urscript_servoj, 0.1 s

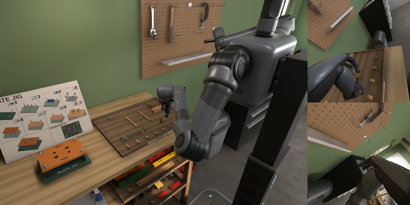R joints 49 104 -61 133 44 -98 105, 475 -470 332, -5 -36 -93, 49 -82 29, 96, tips 17 -13 122, 29 106 123, 6 107 125, -18 107 121. L joints -11 43 -27 135 36 -64 -8, 395 141 92, 0 1 -100, -63 77 1, 7, tips 17 -29 107, 25 -63 109, 6 -44 75, -13 -40 67. Torso joints 817. Base. Camera -226 828 687, 64 -59 -49, -67 -74 1
servoj([0.8493, 1.8237, -1.0653, 2.3253, 0.7674, -1.7047, 1.8332]) # right
rq_move(0) # right
set_thumb([0.017, -0.013, 0.122]) # right
set_index([0.029, 0.106, 0.123]) # right
set_middle([0.006, 0.107, 0.125]) # right
set_ring([-0.018, 0.107, 0.121]) # right
servoj([-0.1910, 0.7429, -0.4779, 2.3499, 0.6200, -1.1138, -0.1414]) # left
rq_move(235) # left
set_thumb([0.017, -0.029, 0.107]) # left
set_index([0.025, -0.063, 0.109]) # left
set_middle([0.006, -0.044, 0.075]) # left
set_ring([-0.013, -0.040, 0.067]) # left
set_torso([0.817])
set_base([0.000, 0.000, 0.0000])

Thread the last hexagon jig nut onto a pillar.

set_index([0.029, 0.106, 0.124]) # right
servoj([-0.0920, 0.6788, -0.6230, 2.3006, 0.5877, -1.1297, -0.1734]) # left
set_thumb([0.018, -0.030, 0.107]) # left
set_ring([-0.013, -0.040, 0.066]) # left
set_base([0.000, 0.000, 0.0001])
